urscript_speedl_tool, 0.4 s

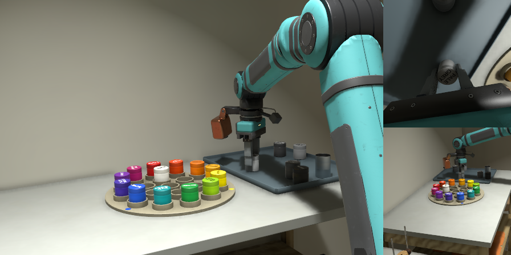R 166 323 1264, 0 100 0, -51 0 -86, 40. Camera 362, -1 17 99, 100 5 0

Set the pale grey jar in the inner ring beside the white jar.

speedl(in_tool([-0.040, 0.068, -0.139, 0.00, 0.00, 0.00]), a=5)
rq_move(178)
